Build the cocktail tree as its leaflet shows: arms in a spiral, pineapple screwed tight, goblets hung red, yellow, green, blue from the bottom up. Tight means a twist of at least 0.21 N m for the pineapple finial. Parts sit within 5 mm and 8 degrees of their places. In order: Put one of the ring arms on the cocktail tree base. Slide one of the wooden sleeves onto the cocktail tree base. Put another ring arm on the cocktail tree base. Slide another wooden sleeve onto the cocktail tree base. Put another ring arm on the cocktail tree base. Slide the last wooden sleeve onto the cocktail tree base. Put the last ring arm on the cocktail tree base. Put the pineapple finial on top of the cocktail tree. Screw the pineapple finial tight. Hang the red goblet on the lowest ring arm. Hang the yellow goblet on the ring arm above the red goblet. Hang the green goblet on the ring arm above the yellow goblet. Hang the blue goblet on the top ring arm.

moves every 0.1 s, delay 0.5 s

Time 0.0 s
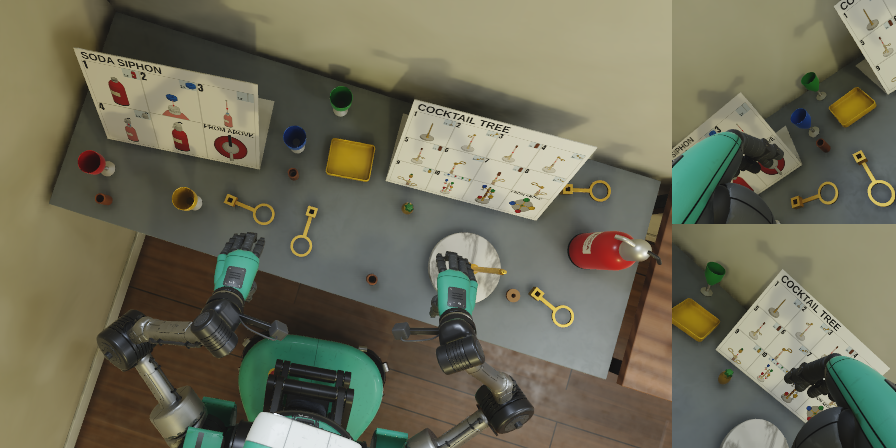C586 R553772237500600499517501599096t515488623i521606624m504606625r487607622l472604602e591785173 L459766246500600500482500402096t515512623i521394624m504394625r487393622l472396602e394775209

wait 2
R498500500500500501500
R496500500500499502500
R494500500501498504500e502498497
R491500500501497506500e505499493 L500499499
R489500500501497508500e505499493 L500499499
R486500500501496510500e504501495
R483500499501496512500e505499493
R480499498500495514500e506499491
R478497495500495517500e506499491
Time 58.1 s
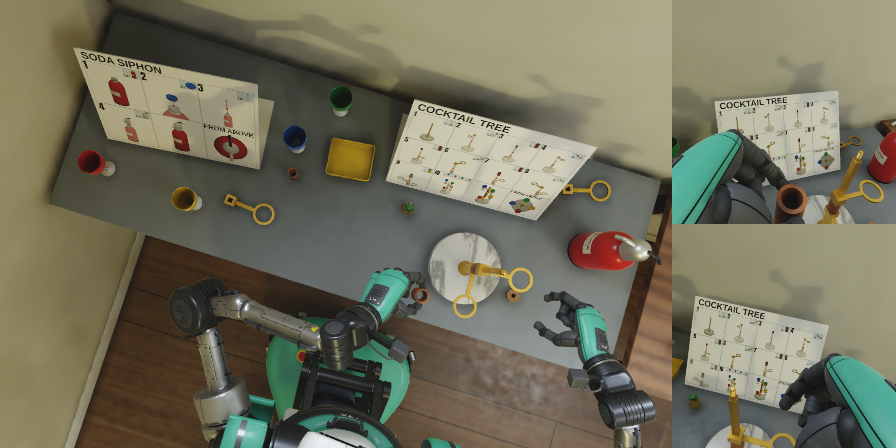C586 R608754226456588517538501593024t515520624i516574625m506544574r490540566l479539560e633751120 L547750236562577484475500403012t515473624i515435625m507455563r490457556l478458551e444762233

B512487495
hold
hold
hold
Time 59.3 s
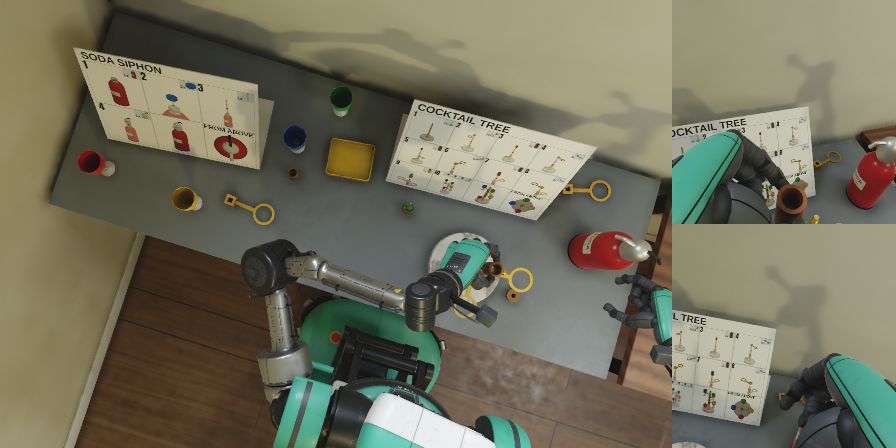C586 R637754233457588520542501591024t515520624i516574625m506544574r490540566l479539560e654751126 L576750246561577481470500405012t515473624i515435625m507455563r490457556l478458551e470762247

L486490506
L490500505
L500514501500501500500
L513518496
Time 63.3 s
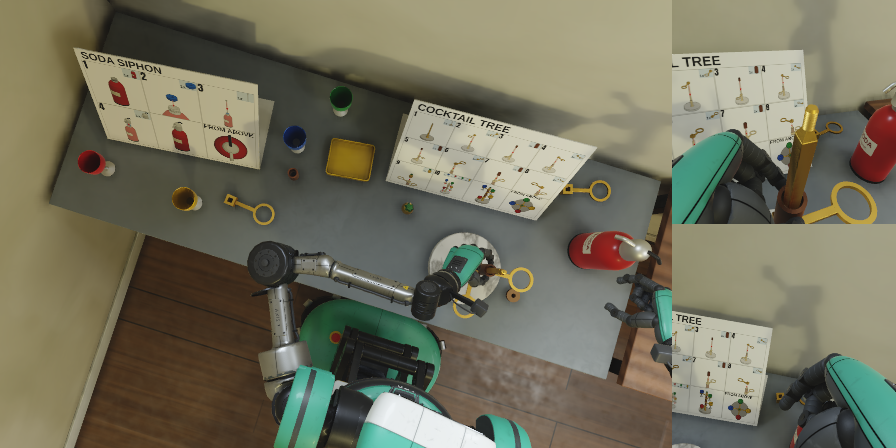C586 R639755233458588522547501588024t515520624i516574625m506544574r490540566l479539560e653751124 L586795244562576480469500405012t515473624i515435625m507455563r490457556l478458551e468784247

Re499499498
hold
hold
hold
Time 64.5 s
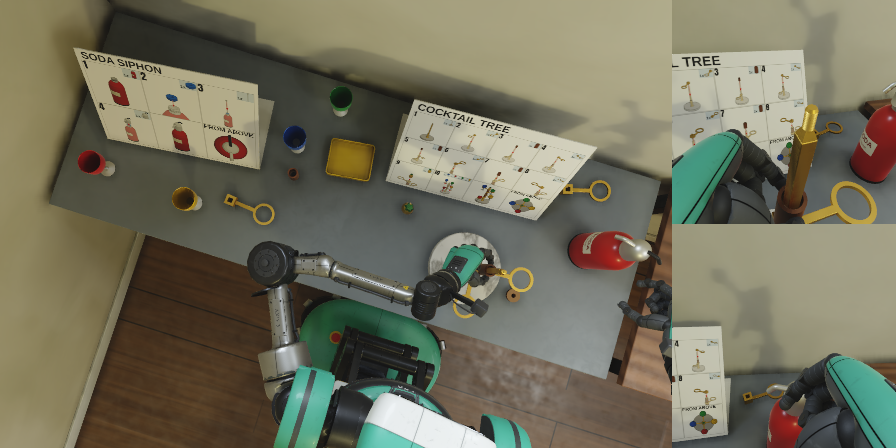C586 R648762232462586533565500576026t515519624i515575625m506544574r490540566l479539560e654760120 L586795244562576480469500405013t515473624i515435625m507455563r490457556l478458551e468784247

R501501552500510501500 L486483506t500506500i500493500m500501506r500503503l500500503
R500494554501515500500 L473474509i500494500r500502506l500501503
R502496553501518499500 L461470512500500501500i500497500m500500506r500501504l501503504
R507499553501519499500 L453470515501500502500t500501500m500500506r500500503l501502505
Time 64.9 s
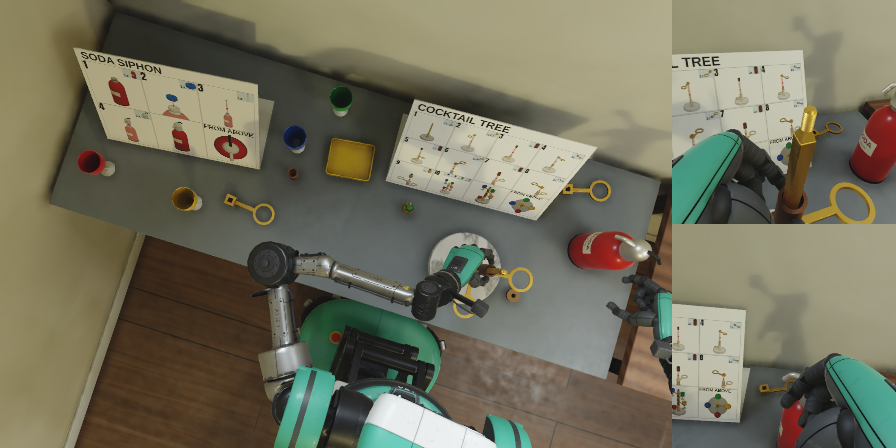C586 R647773236456586526550499586028t515517624i515577625m506544574r490540566l479539560e658772128 L586795244562576480469501405016t515475624i515433625m507455563r490457556l478458551e468783247

R511502553500520499500 L450475518501500503500r500500502l500500503
R516507552500521500500 L449479519501500503500r500500502l500499503
R518509550501521500500 L448480519501500503500m500500502r500500502l500500502e457491477
R519514547501521499500 L448480519501501503500r500500502e460491475
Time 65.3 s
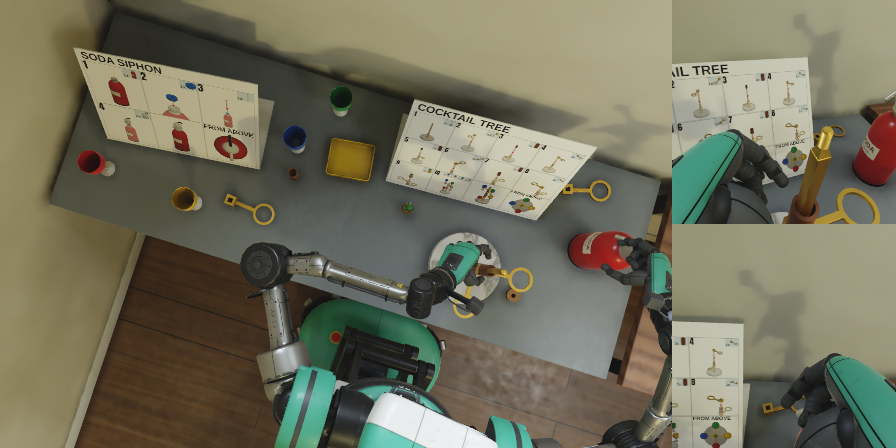C586 R647775258459586532562500579029t515517624i515577625m506544574r490540566l479539560e657786157 L579787247562576480469500405024t514480624i515426625m507456568r490460560l478459554e459780246

R519520545501521499500 L447480520500501504500r500500502e464493474
R518527541501520499500 L447480520500500504500r500500502
R517536536501519500500 L448481519501500504500
R515544529501518500500 L449481519501500504500
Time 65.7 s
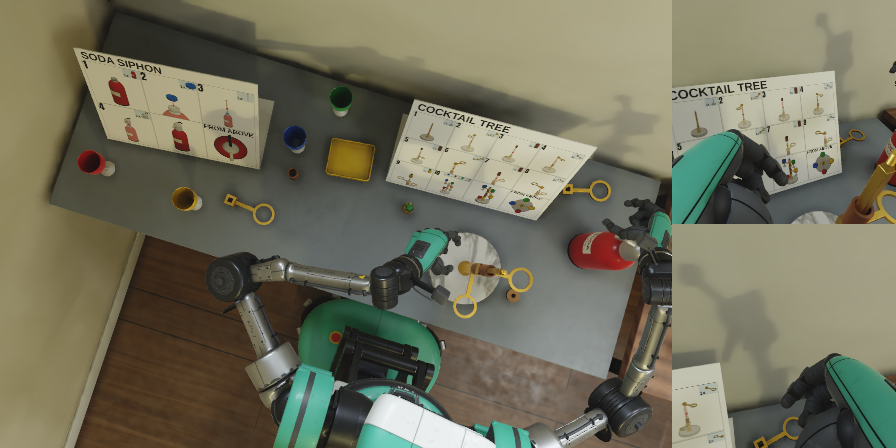C586 R652777280469586540580501560029t515517624i515577625m506544574r490540566l479539560e650785177 L558777254560578482470501405025t514481624i515425625m507456573r490460563l478460558e442776238

R512549522501516499500 L449481519501500503500
R508553513501514499500e490515507 L448481519501500503500
R505555505501513499500e494518501 L448481519501500504500
R500555495501512500500 L449480518501500504500
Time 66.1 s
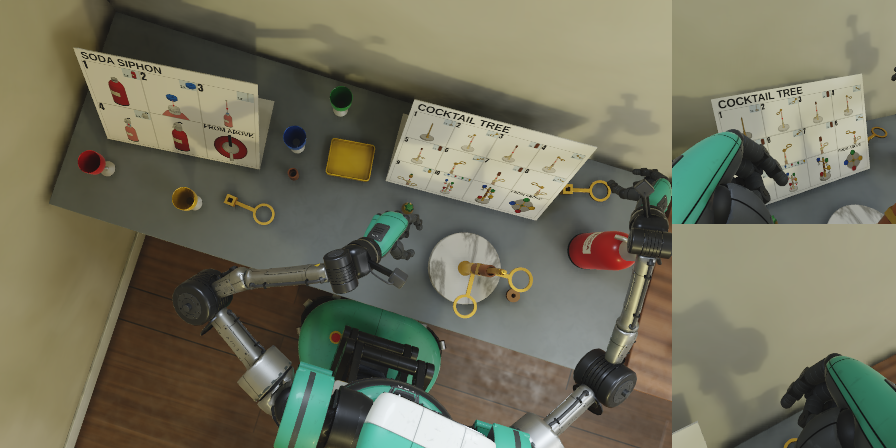C586 R659786298481586547593500536029t515517624i515577625m506544574r490540566l479539560e641784191 L536769262556581483470500405025t514481624i515425625m507456574r490460565l478461559e428773227

R495553487501510500500 L450481518501501503500
R490550479501509500500 L457484516500500503500
R487545474500508500500 L466487512500500503500
R487536475500506500500 L481493506
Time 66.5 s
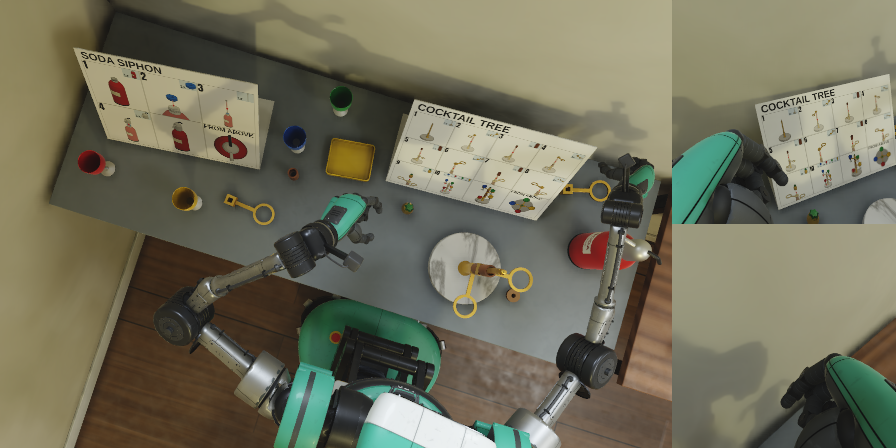C586 R664807306492586550599500516029t515517624i515577625m506544574r490540566l479539560e636790195 L514762270552584484470501405025t514481624i515425625m507456575r490460566l478461559e422772219

R489526479500504500500 L493498502
R493514487e505505490
R498505494499501500500
hold
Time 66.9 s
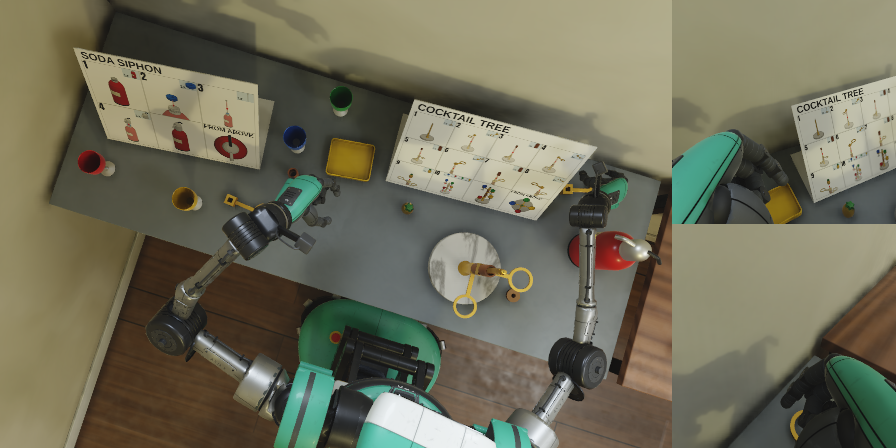C586 R661828300499586552600499502029t515517624i515577625m506544574r490540566l479539560e637801188 L495755278549586484470500405025t514481624i515425625m507456575r490460566l478461559e420771217

hold
R498507502500500501500
R497516504 L500499500
R497523505
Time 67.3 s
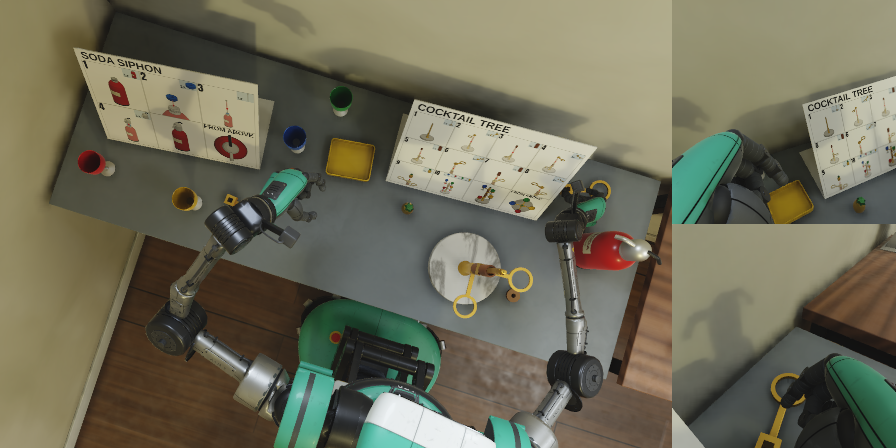C586 R657838293502586552600499497029t515517624i515577625m506544574r490540566l479539560e639805184 L492753279548587484469500405025t514481624i515425625m507456575r490460566l478461559e420771217

R498525505t500503500i500498500
R498521504t500506500i500496500
R499515502t500505500
R500507500i500496500
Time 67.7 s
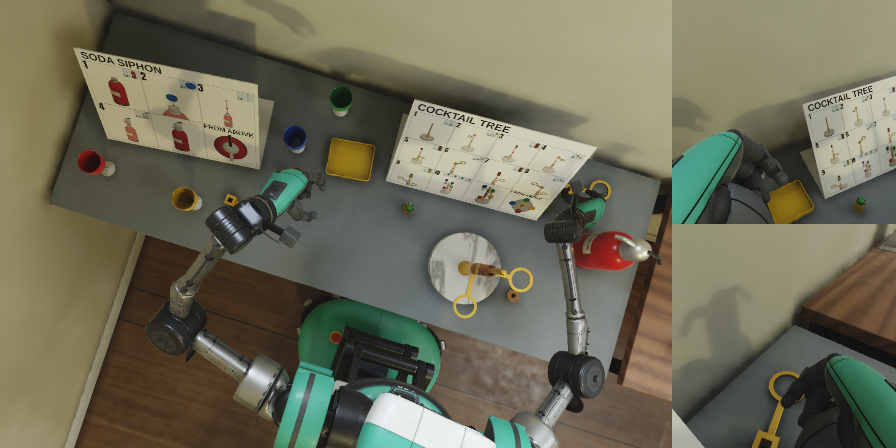C586 R657840293502586551600500497029t515517624i515577625m506544574r490540566l479539560e638806184 L492754279548587484469500405025t514481624i515425625m507456575r490460566l478461559e420771217

Rt501503500i501496500
Rt501510498i501489498m500500497r500501498l500501498
Rt501511498i501488498r500500497l501500497
Rt501516496i502484496m500500497l501500497
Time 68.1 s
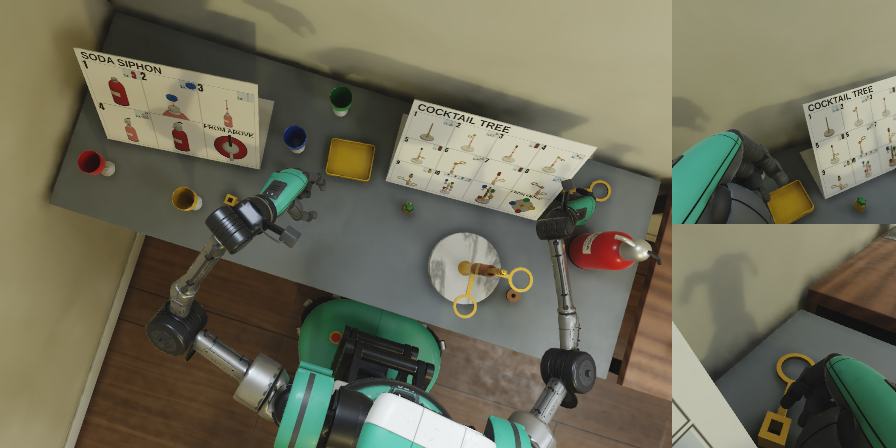C586 R656849295502586551600500497024t515520624i515575625m506544574r490540566l479539560e635809186 L492754279548587484469500405025t514481624i515425625m507456575r490460566l478461559e420771217

Rm500500497r500500497l501500498
Rt501513497m500500497r500500497l500500498
Rt501513497i501488497m500500497l500500498
Rt501514497i501487497m500500497r500500497l500500498
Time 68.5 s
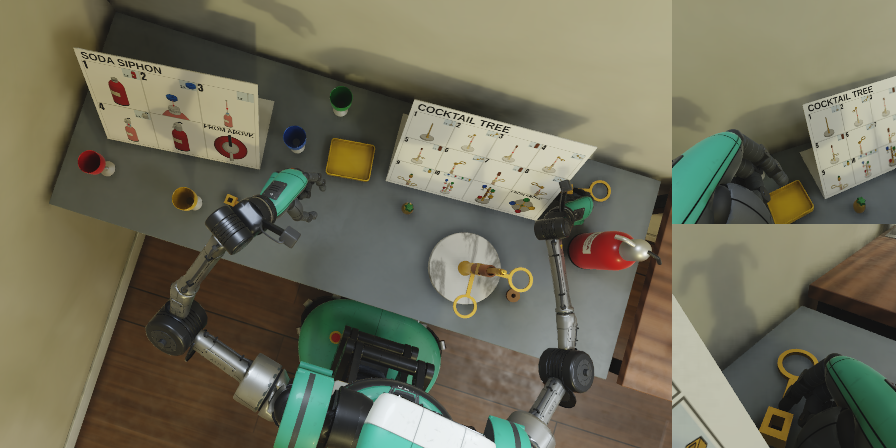C586 R656850295502586551600500497014t516527623i516568624m506544572r490540565l479539559e635809186 L492753279548587484469500405025t514481624i515425625m507456575r490460566l478461559e420771217

Rm500500497l500501498
Rt501514496i502485496m500500497r500501497l500501498
hold
R501498500m500501498l500501498
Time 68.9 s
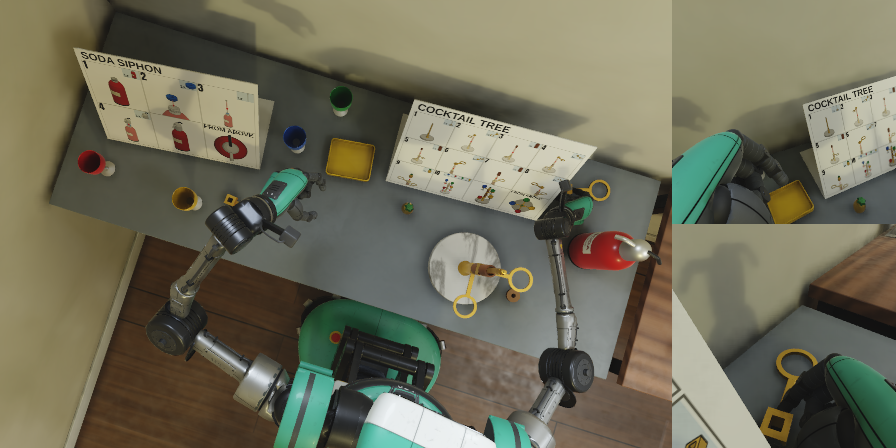C586 R656850295502586551600500497010t516529623i516565624m506544569r491540561l479539555e635809186 L492754279548587484469500405025t514481624i515425625m507456575r490460566l478461559e420771217

R502488501m500501498r499501499
R504475503
R505460505500499500500
R505450506500498500500r500501499l500501499e507480506
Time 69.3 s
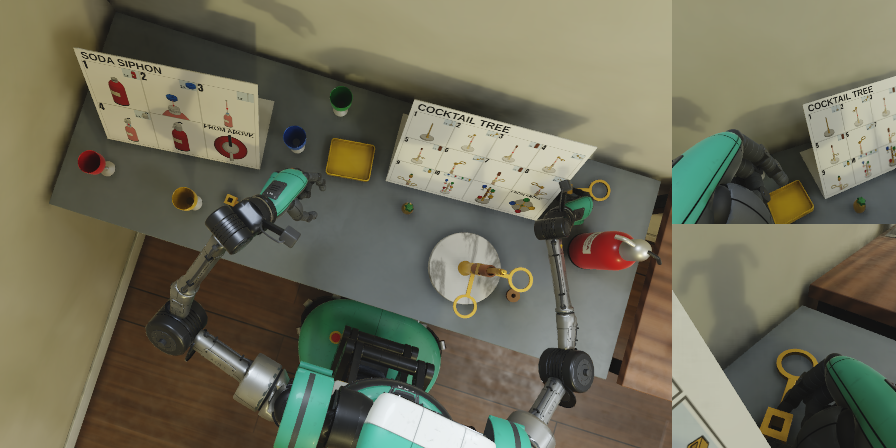C586 R656850295502586551600500497010t515530624i516565625m506544565r491540558l479540553e635809186 L492753279548587484469500405025t514481624i515425625m507456575r490460566l478461559e420771217

R504444507500496500500e507476507
R503443507500494500500
R502442508500493500500
R500443506500492500500
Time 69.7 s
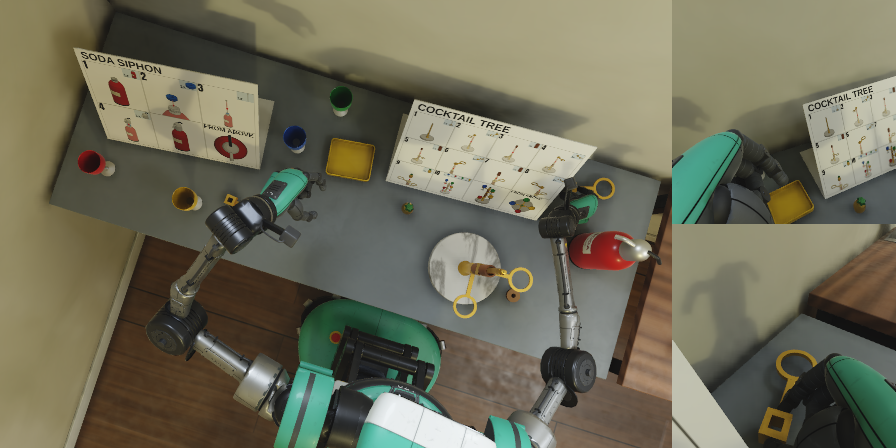C586 R657841296501586551600500497010t515530624i516566625m506545563r490541557l478541551e636806187 L492754279548587484469500405025t514481624i515425625m507456575r490460566l478461559e420771217

R496443502500490500500
R492446496500487500500t502516495i502483495r500501499e509480497
R487452487500484500500t502517495
R483458481500481500500i502482494
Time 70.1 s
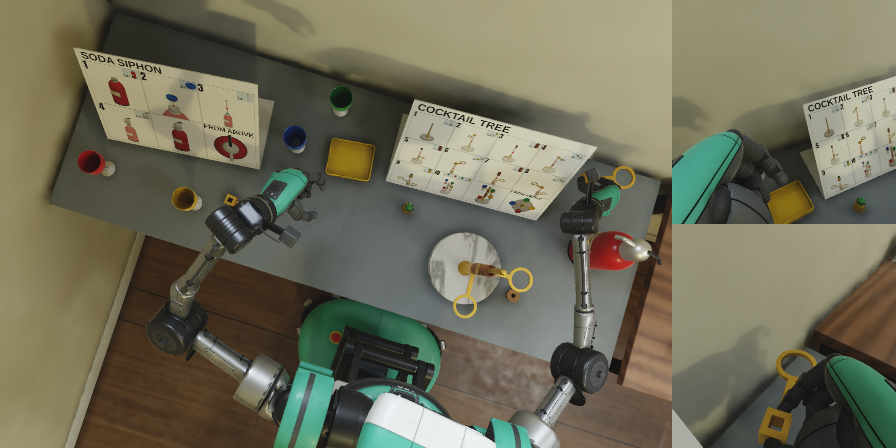C586 R658818300497586551600500505010t515530624i516566625m506545563r490542556l478542551e638797190 L492753279548587484469500405025t514481624i515425625m507456575r490460566l478461559e420771217

R480466476500480500500t502518495
R478473474500480500500
R476480472500480500500
R476483471500480500500
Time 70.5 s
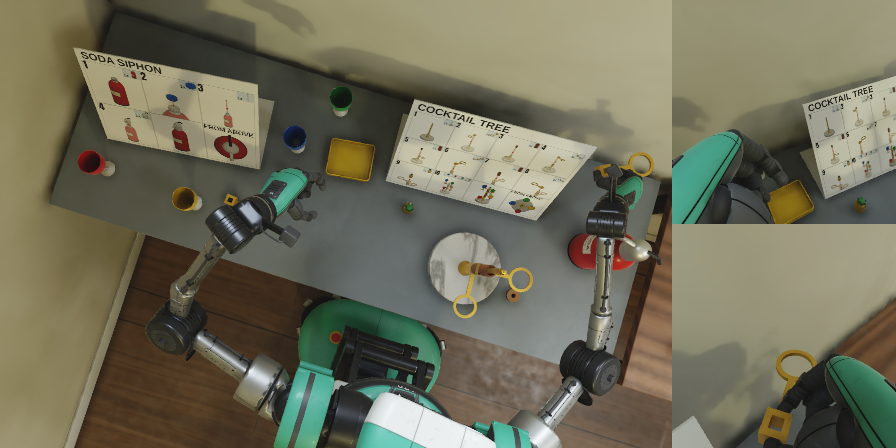C586 R655796298488586550597500522010t516530624i516565625m506545563r490543556l478542551e641789189 L491754279548587484469500405025t514481624i515425625m507456575r490460566l478461559e420771217

R475486470499480501500e513499478
R475486469499480501500
R474486468500480501500
R473485467500480500500
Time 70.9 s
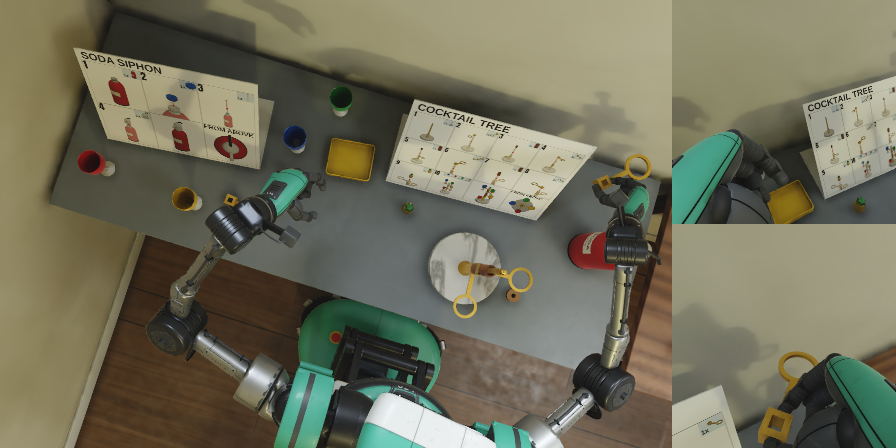C586 R646784288475586545587500549010t516530624i515565625m506545563r490543555l478542551e647788181 L492753279548587484469500405025t514481624i515425625m507456575r490460566l478461559e420771217

R471483466499479500500
R469482464499480500500
R468479463499481501500
R468476462499482501500
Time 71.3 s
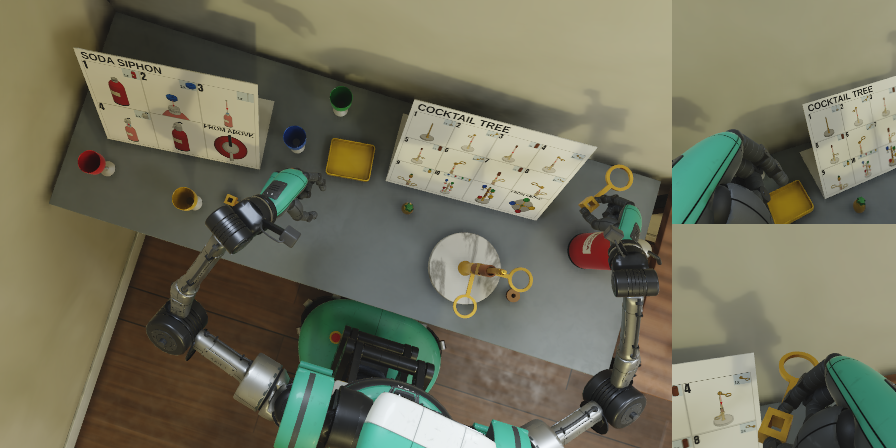C586 R635778275464586536571500571010t516530624i515565625m506545563r490543555l478542551e652788172 L492754279548587484469500405025t514481624i515425625m507456575r490460566l478461559e420771217

R468473462499485501500
R467472464500489501500
R464474468500491501500
R460480473499493500500t500517494e498489510
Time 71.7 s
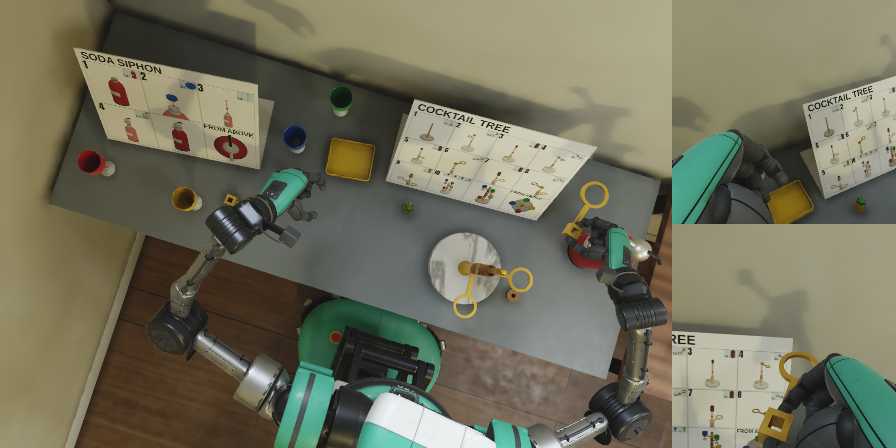C586 R622770260455586525548500588010t516530624i515565625m506545563r490543555l478542551e655787167 L492754279548587484469500405025t514481624i515425625m507456575r490460566l478461559e420771217

R463491484499495500500
R470500494
R483504500
R494502500500499501500
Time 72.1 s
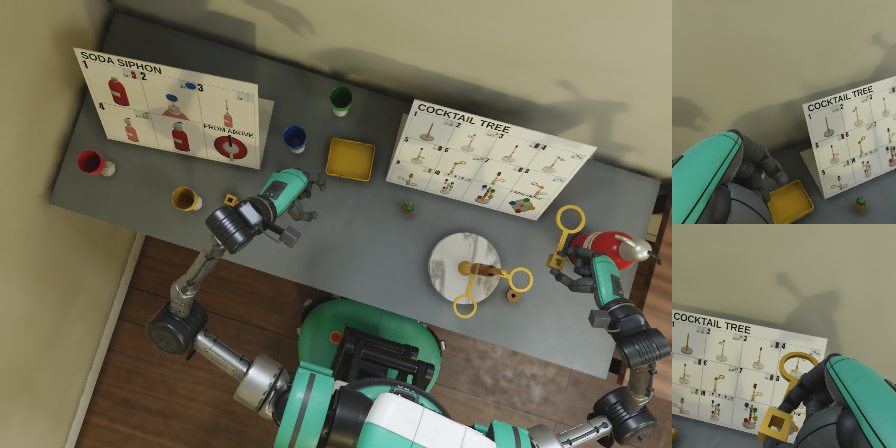C586 R608759245452586517532499595010t516530624i515565625m506545563r490543555l478542551e655784167 L492753279548587484469500405025t514481624i515425625m507456575r490460566l478461559e420771217

R499500500
hold
R499499500
R495501501
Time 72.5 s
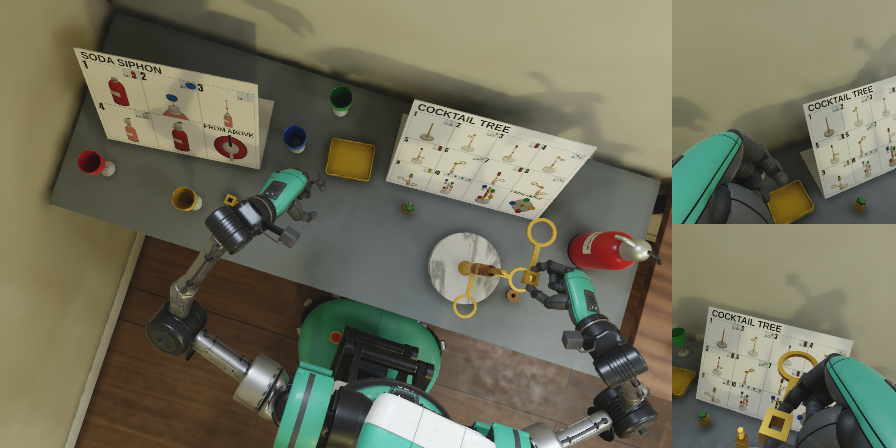C586 R596758240451586514528500596010t515530624i515565625m506545563r490543555l478542551e654781172 L491754279548587484469500405025t514481624i515425625m507456575r490460566l478461559e420771217

R489503503501500501500
R483505505502500502500
R481508506502500502500
R486511505
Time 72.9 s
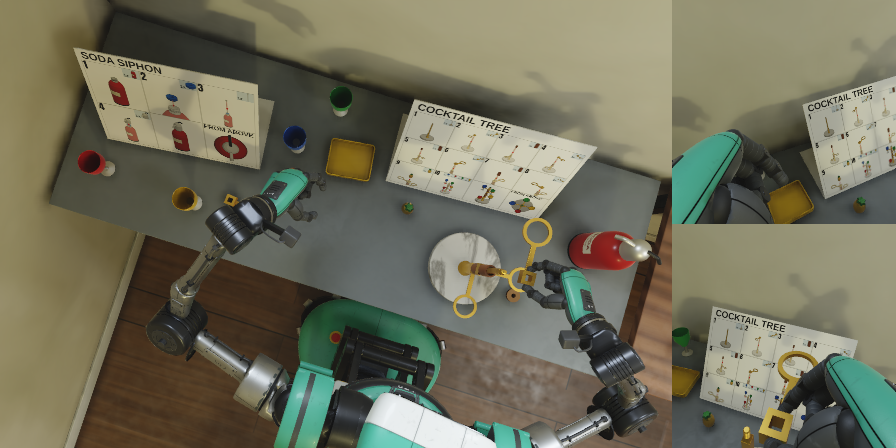C586 R596758240451586514527500596010t515530624i515565625m506545563r490543555l478542551e654782172 L492753279548587484469500405025t514481624i515425625m507456575r490460566l478461559e420771217

R493515502
R498521500
R500527499
R500535500
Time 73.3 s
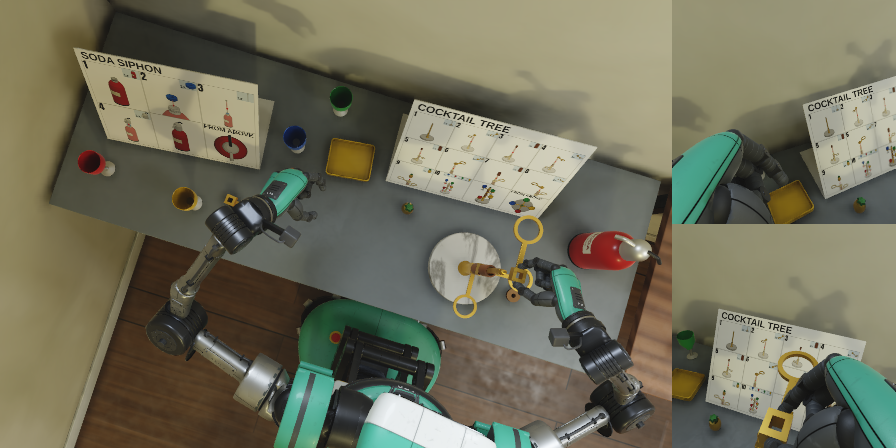C586 R590760242449585515527499596010t515530624i515565625m506545563r490543555l478542551e652783174 L492754279548587484469500405025t514481624i515425625m507456575r490460566l478461559e420771217

R500542500
R500542500
R500536499
R500524499
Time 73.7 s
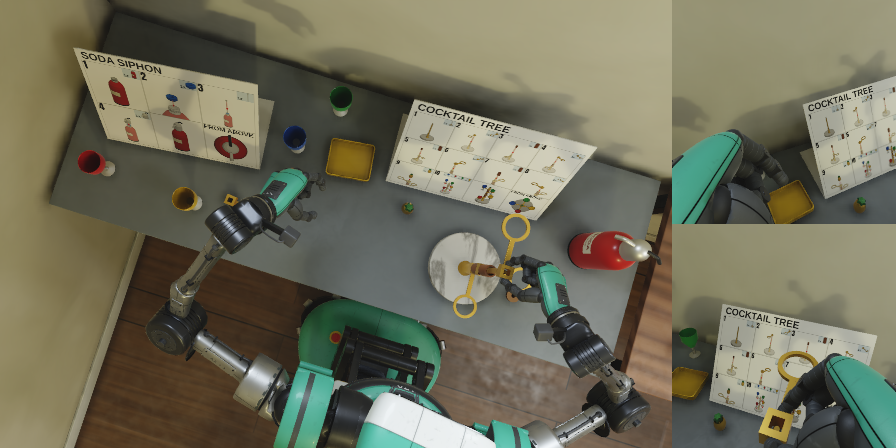C586 R588768243449584516528499596010t515530624i515565625m506545563r490543555l478542551e653788171 L492753279548587484469500405025t514481624i515425625m507456575r490460566l478461559e420771217

R500513500
R500505500
hold
hold
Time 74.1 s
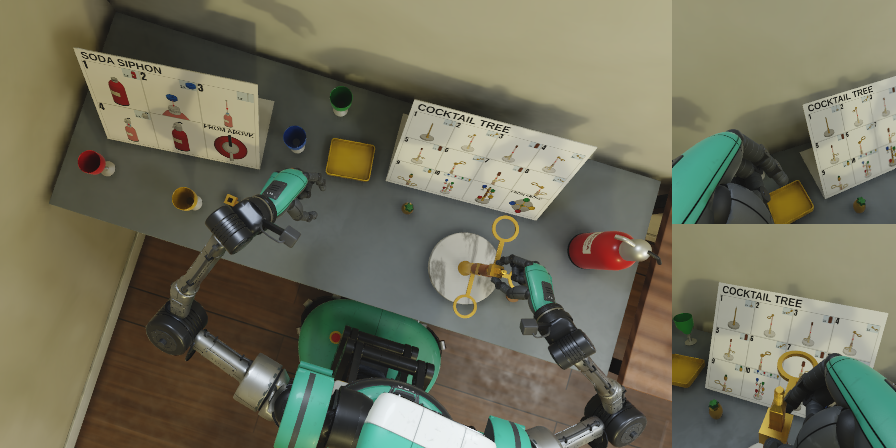C586 R588785243448584516528499596010t515530624i515565625m506545563r490543555l478542551e655794161 L492753279548587484469500405025t514481624i515425625m507456575r490460566l478461559e420771217

hold
R500500500t501511497i502489497 L497507502501496500500t500504500i500497500
Rt500502500i500498500 L493515505501492500500
Rt500499500i500501500 L489524508500487501500
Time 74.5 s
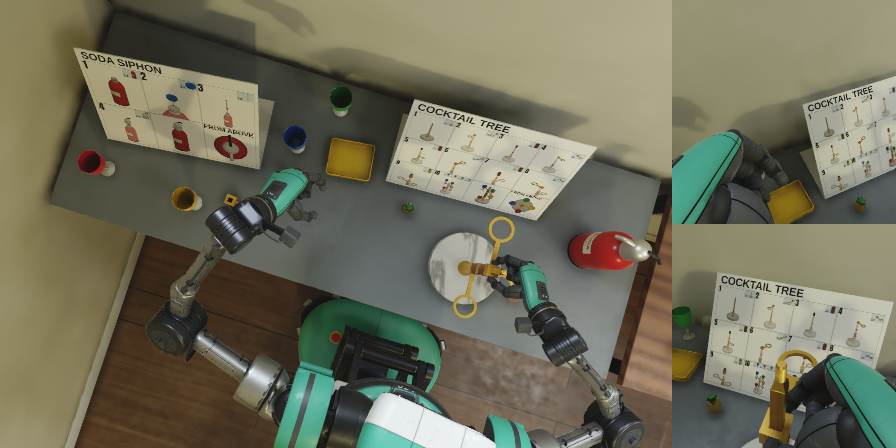C586 R588788243448584516528499596010t515530624i515565625m506545563r490543555l478542551e655795158 L491753279548587484469500405025t514481624i515425625m507456575r490460566l478461559e420771217

Rt500499500i500501500 L487530510500484501500
Rt500498500i500502500 L486533511500482501500
R501498500t500498500i500502500 L485534511500482501500t501500500
R506489498t500492500i500507500m500499503r500498502l500499502 L485534511500482501500
R514478496i500507500m500499507r500499504l500499503 L485535511501481501500
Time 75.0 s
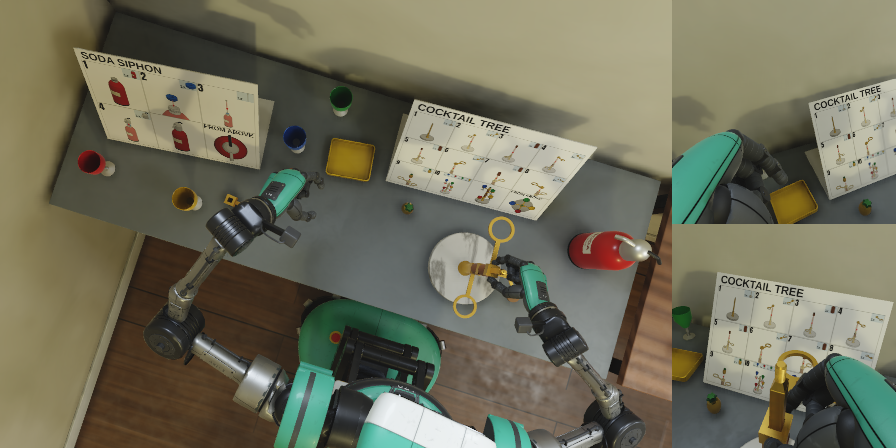C586 R588788243448584516528499596011t515529624i515566625m506545563r490543555l478542551e655795159 L490758280548587489477500403030t514484624i515422625m507456575r490460566l478461559e417771212

R524468493i500504500m500498507r500498507l501498506 L485535511501481501500
R534462491t500497500i500501500m500499507l500499503 L485535511500481501500
R543464491500500499500m500500505l500499502 L485534512499482501500
R547468491499500498500r500500502l500500502 L486535512500482501500
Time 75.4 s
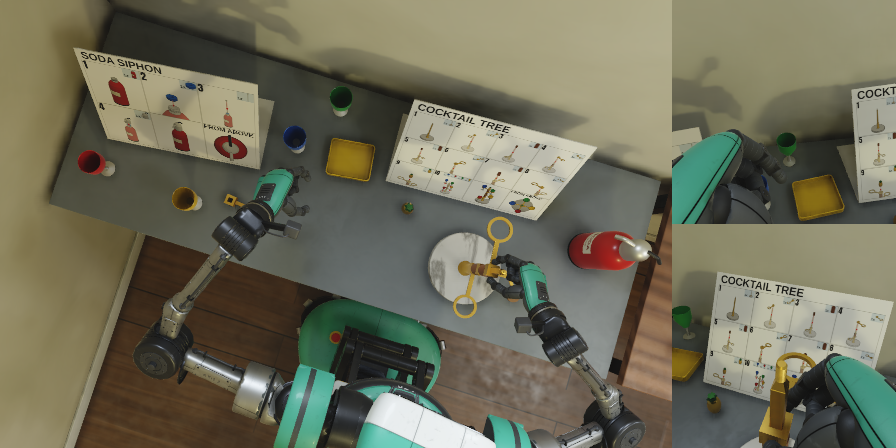C586 R588788243449584516528499596015t515527624i515569625m506545563r490543555l478542551e655795159 L484772285548587501502500400031t515485624i515422625m507456575r490460566l478461559e412770202

R549471492m500501502r500500502 L485535512500481501500
R550471492499500498500 L485534511500481501500
R550471492r500500502l500500502 L486534511499482502500
R547472492499500499500r500500502 L487533511499483502500
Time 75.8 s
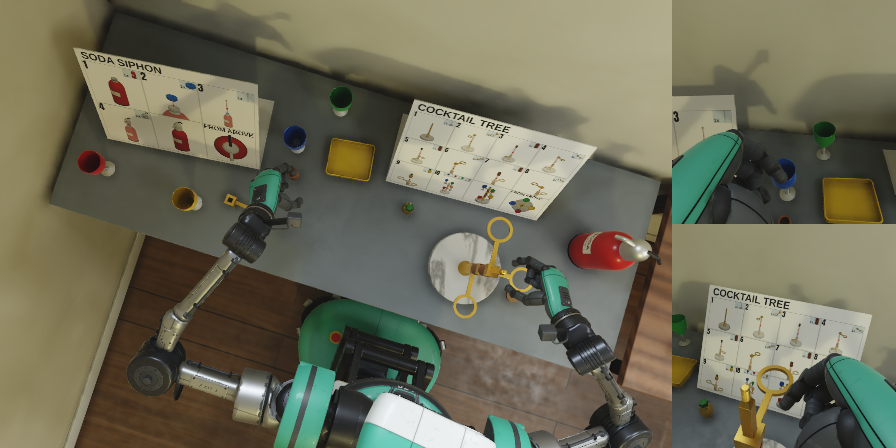C586 R599775240449584516528499596023t515520624i515574625m506543571r490540562l478540555e657789155 L478786290546588513528500404031t515485624i515422625m507456575r490460566l478461559e411769197

R539477493499500499500 L489527509500485501500
R529483495499500498500l501499501 L492520507500489500500
R516491497 L495511504500494500500
hold
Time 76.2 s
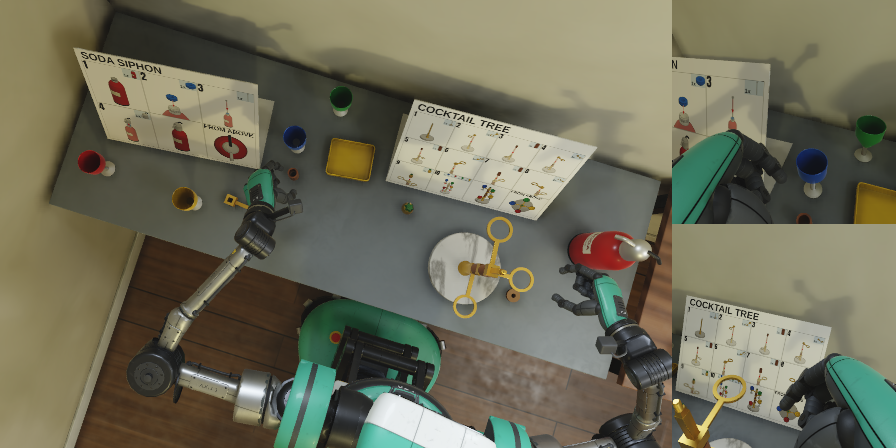C586 R620762237451586515528499596024t515519624i515574625m506544574r490540564l478540557e659784152 L471800296540588524552500415031t515485624i515422625m507456575r490460566l478461559e411770198

hold
hold
R500497499 L500497499
R500490499e499492500 L500490499e500493500
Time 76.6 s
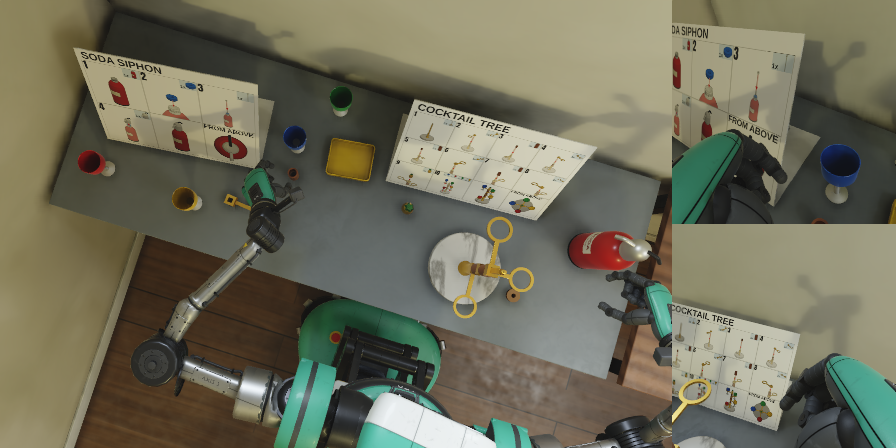C586 R635754234452587514527500596024t515519624i515574625m506544574r490540566l479539559e659780154 L467811300534589531567500426031t515485624i515422625m507456575r490460566l478461559e412772201

R499482498e497485501 L500481499e500485499
R499474498e496478501 L500474499501499500500e500478499
R500472498e495476504 L499472498e500477499
R500472500500501500500e496475504 L499473499e500478500
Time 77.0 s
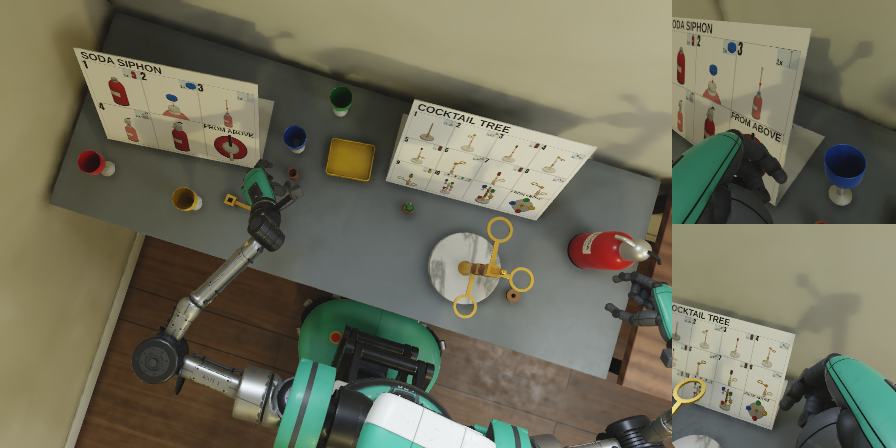C586 R635754234452587514527500596024t515519624i515574625m506544574r490540566l479539559e659780154 L467811300534589531567500426031t515485624i515422625m507456575r490460566l478461559e412772201

R500475501e496477502 L500475501e501480500
R500479502e497479500 L501479501e501482500
R500481501e497481500 L501481501e501484500
R500482501e497482501 L500482500e501485500
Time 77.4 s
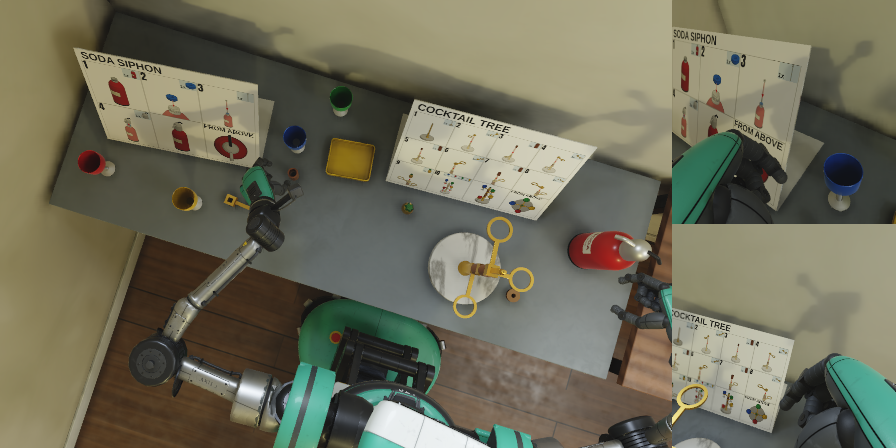C586 R635745233452587514527499596024t515519624i515574625m506544574r490540566l479539559e657772155 L467803299533589532568501427031t515485624i515422625m507456575r490460566l478461559e412765201

R501483500e497484501 L500483500e501487500
R501487501e497486501 L500487500499500500500e501489500
Re497491498 Le501490500
R500498501
